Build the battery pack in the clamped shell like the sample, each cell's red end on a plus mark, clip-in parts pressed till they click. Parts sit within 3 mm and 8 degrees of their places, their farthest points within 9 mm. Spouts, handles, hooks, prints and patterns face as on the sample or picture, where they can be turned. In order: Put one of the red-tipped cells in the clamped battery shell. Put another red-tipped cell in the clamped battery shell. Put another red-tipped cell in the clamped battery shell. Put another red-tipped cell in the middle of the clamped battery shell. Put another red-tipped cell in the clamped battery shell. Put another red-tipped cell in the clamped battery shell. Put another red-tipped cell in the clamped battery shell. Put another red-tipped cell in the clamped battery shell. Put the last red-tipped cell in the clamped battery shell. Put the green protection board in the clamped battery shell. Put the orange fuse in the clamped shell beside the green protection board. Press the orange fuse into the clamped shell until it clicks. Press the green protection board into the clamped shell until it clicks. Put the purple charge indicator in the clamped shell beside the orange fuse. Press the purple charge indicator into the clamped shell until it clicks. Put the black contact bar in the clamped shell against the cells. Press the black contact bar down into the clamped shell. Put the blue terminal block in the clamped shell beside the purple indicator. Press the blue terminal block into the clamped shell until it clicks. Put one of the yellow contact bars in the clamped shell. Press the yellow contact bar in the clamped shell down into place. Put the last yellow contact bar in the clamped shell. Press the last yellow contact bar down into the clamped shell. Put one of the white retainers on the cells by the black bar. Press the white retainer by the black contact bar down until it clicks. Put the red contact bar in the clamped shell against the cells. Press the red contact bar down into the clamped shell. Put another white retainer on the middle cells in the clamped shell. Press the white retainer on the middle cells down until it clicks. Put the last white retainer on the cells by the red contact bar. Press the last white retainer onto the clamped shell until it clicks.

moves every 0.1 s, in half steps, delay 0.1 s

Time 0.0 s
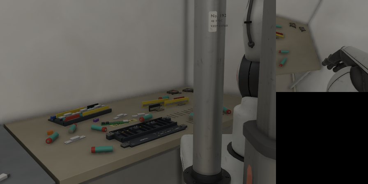C512 R633509499501600501507499600136t521485675i530648677m506649678r482650673l460647646e562440393

hold
R500504500
R500514500e500514500
R500528500e500530500
R499540498e500540500
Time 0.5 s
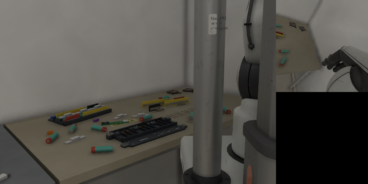C512 R633512499501600501507499600136t521485675i530648677m506649678r482650673l460647646e562441393

R499548498e500542500
R500548500e500542500
R500544500e500542500
R500542500e500542500
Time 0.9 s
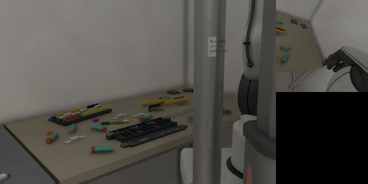C512 R633522499501600501507499600136t521485675i530648677m506649678r482650673l460647646e562450393

R499538498e500540500
R499538498e500540500
R500538500e500540500
R500540500e500542500
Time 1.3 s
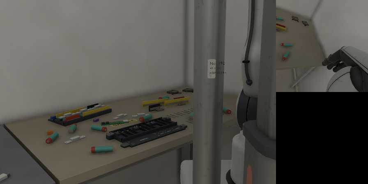C512 R633531499501600501507499600136t521485675i530648677m506649678r482650673l460647646e562459393

R500540500e500542500
R500538500e500542500
R500534500e499542498
R499520498e499534498
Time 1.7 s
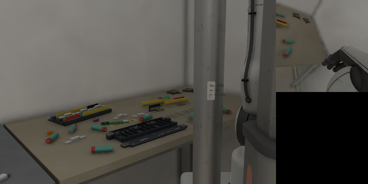C512 R633540499501600501507499600136t521485675i530648677m506649678r482650673l460647646e562469393

R499508498
hold
hold
hold
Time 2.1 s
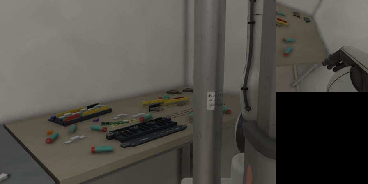C512 R633542499501600501507499600136t521485675i530648677m506649678r482650673l460647646e562473393

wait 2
Ri498500500m500488500r500497501
Ri496500500m500457491r500465500l501486506
Ri493500499m501426462r501423476l505444506
Ri494500499m503432441r503419439l510414476
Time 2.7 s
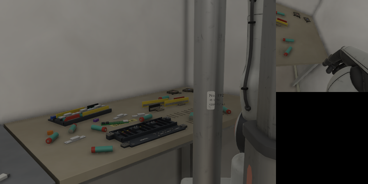C512 R633542499501600501507499600126t521485675i527648677m505617673r482625674l461637651e562473393

Rm505462442r503450431l508430440
Rm502489468r502485454l504468439
Rm500498488r501498483l501497468
Rm500500496l501501492
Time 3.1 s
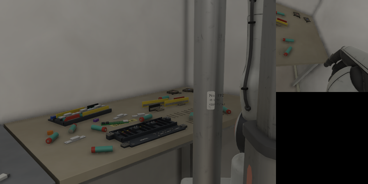C512 R633542499501600501507499600100t521484675i522648676m509562609r485556601l469554592e562473393

R498500501t500502501i499490502r500501494l501501494
R497498503t500508501i500484502
R493496506t500512501i500483501
R482496518500498500500t500513501i500487500r500500499
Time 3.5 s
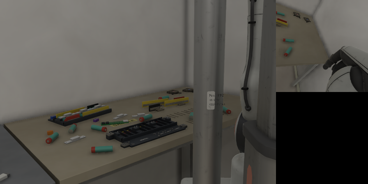C512 R632542499501600501507499600089t521488676i522635678m509562606r486557594l470555585e562473393

R470498532500496500500i500488500
R455504546500494500500i500494500
R447512555502494499500t500503498i500495500
R443528560502494499500t500509499
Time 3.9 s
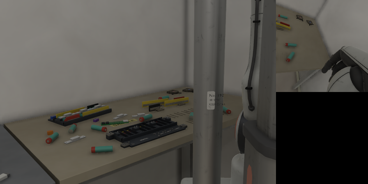C512 R625542508501600500503500600071t522500677i522622678m509562606r486557594l470555585e564473394

R441542561502494501500t500511500
R439550562502492501500t500503500i500496500
R439552562504492501500t500511501i501486500m500499496r500501497l500501498
R439554562504494501500t500504500i500501500m500499500r501500500l500501500
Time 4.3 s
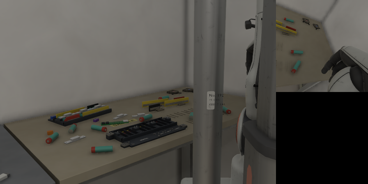C512 R612552521501600500498500600059t522509677i522618678m509562606r486557594l470555584e568472398

R441556561504494501500m500500501r500500501l500500501
R443556560504494501500i499508500
R445554555504494501500
R453552547502494501500
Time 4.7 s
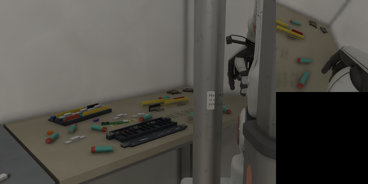C512 R599564535501600501493499600056t522514677i521620678m509562606r486557594l469555585e572472407

R464552535502496501500
R479548521
R490540507
R498526501
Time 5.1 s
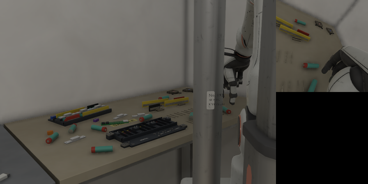C512 R592575543501600501491499600056t522514677i521620678m509562606r486557594l469555585e574474416

R502512499
hold
hold
hold
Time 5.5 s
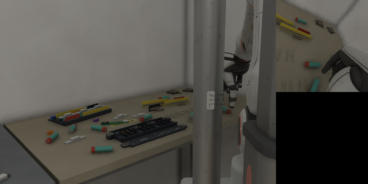C512 R592577543500600502491498600056t522514677i521620678m509562606r486557594l469555585e574474418

hold
hold
R501498498
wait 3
R499510498500498500500t499506500i500495500
R499520496
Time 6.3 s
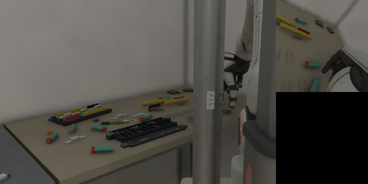C512 R593577543500600502491498600056t522514677i521620678m509562606r486557594l469555585e574474417

R499526498i500495500
R499524498t500504500i500495500
R499520498t500504500i500495500
R499514498i500495500
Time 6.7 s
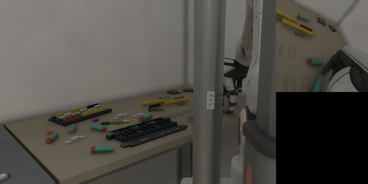C512 R592583542500600502490498599045t521520677i521613678m509562606r486557594l469555585e575474419

R499506498t500504500i500495500
Rt500504500i500495500
Rt500504500i500495500
Rt500501500i500498500
Rt501505499i501495499m500500498r500500498l501500498
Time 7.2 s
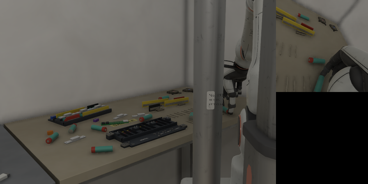C512 R592585542500600502490498599039t521524677i521608678m509562606r486557594l469555585e575475420

Rt501509499i501491499m500499495r500500496l501501496
R500492500t501510499i501491499r500500496
R500484500500498500500t501511499i501490499m500500495r500500496l501501496
R499466498i501489499m500500495r500500496l501501497
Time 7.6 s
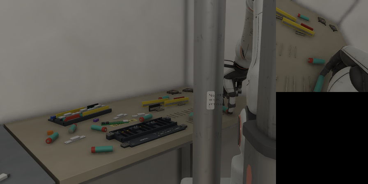C512 R592584543500600502490498599038t521525677i522607678m509561601r486557590l470556581e575475420

R495454497r500500496l501501497
R480454495500498500500m500500496r500501496l500501497
R460462493500494500500m500500496r500501496l500501497
R433478486500490500500m500500496r500501496l500501497
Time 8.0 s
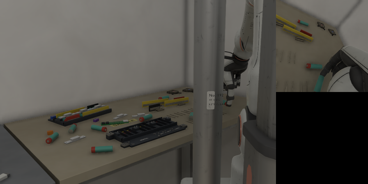C512 R589575542500600502488498599038t522525677i522606678m509562595r486558585l470558577e574474416

R413492480500486500500m501500496r500501496l500501497
R403498474500486500500
R402498470499484502500m500502498r499502498l500501498
R404498465499484502500
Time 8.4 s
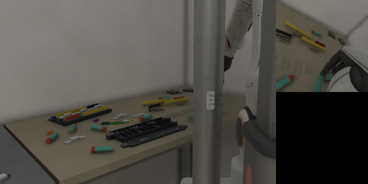C512 R570573538501600502478498598038t522525677i522606678m510562591r486559581l469559573e571473410

R405500461499484502500
R406498457501484502500m500501499r500502499
R410498455499484502500
R413498450499484502500
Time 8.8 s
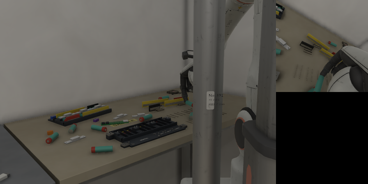C512 R549573530501600502467498594039t522525677i522606678m509564590r486561580l469560572e569472404

R418500447499484502500
R422500446499484502500
R425498443499484502500
R428498440498484501500
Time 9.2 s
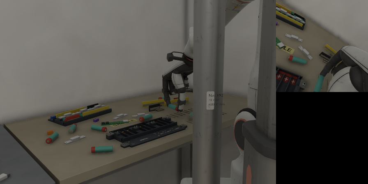C512 R530574518501600502455498590039t522525677i522606678m509564589r486561580l469560572e570472397

R432498437499484502500
R435498435499484502500
R440498436497486503500
R447502438497486503500
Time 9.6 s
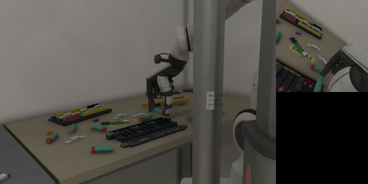C512 R515573505501600502445499584039t522525677i522606678m509564589r486561580l469560572e574473390

R457504446498488501500
R472512462498492501500
R486520479499494502500
R495520491
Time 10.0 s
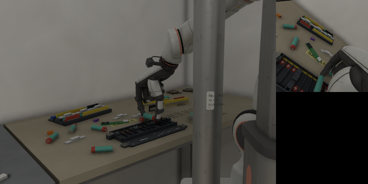C512 R507576495501600502439499579039t522525677i522606678m509564589r486561580l469560572e577474387

R499512496
hold
R502500499
hold
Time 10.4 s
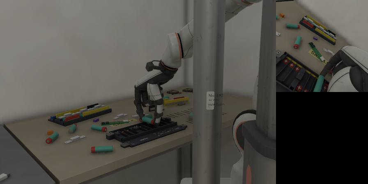C512 R506578494500600501438499579039t522525677i522606678m509564589r486561580l469560572e577473388

hold
R501506502
R501512504
R501514504
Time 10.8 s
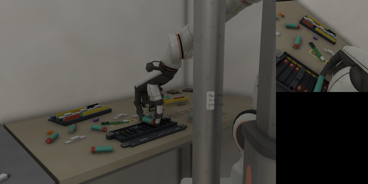C512 R506579494500600501438499579039t522525677i522606678m509564589r486561580l469560572e577473388

R501512502
R500510500
R502506499
hold
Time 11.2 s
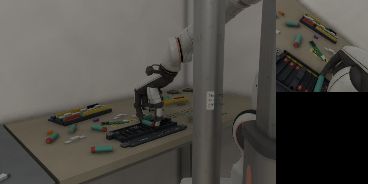C512 R506581495500600501438499579039t522525677i522606678m509564589r486561580l469560572e575473390

hold
Rt500505499i500495499
Rt499500500i500499500
R501502498t500499500i500501500
R501498498t500498500i500502500
R502492499t500498500i500503500
R502482499t500497500i500503500
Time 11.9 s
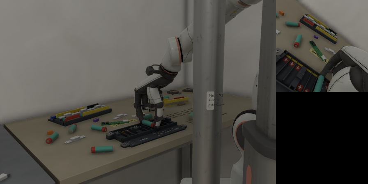C512 R506581495500600501438499579041t521523677i521608678m509564589r486561580l469560572e576473390

R499468498t500493500i500508500m500498506r500497504l501497503
R492462494500496500500t500491500i500510500m500499508r500496505l500498504
R478472481500486500500m500500508r500497509l501497508
R464488469500476500500m500500509r500500506l500499505
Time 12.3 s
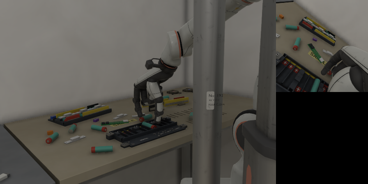C512 R505576494500600501437499578051t521517677i521616678m509562594r486558583l469557575e577474387

R450498456500468500500m500499507r500500504
R443500448498464501500m500499506r500500503l501500502
R443498441499464502500r500500503l501500502
R445498439499462504500r500500503l501500502
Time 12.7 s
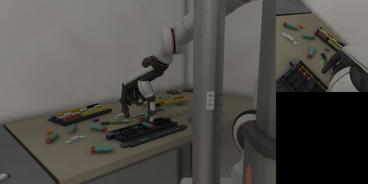C512 R495574486501600502422499562056t521513677i521619678m509562604r486557590l469556580e578473388

R449500438499462502500r500500503l500500503
R448500436499462502500
R451500433497462503500l500499502
R455500432497462503500
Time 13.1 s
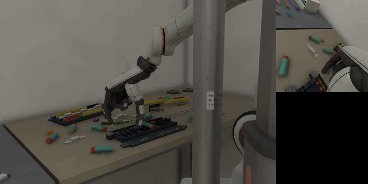C512 R482574472500600503407499538057t521513677i521620678m509562605r486557594l469556584e578473390

R459500431497462503500
R463502430497462503500
R468508432497466503500
R473514443497470503500
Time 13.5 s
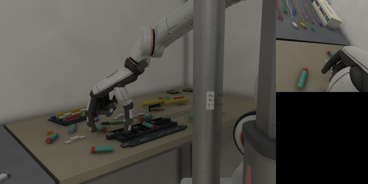C512 R473575457499600502400499510057t521513677i521620678m509562605r486557594l469555585e578473393

R485512463499480502500
R494506481499490502500
R500502492
hold
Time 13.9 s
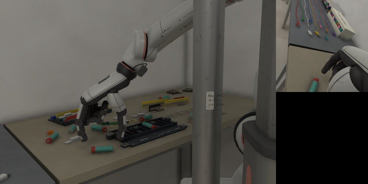C512 R468577449498600502400498494057t521513677i521620678m509562605r486557594l469555585e576473395

R502500499498500501500
hold
R501500502t500503500i500498500
R501510502t500505500i500496500
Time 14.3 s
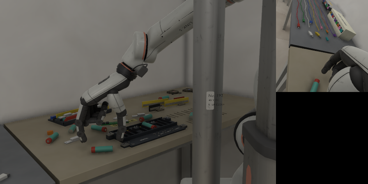C512 R468577448498600501400498493057t521513677i521620678m509562605r486557594l469555585e576473396

R501522502i500496500
R500528500t500504500i500495500
R500526500t500504500i500495500
R502522499t500504500i500495500
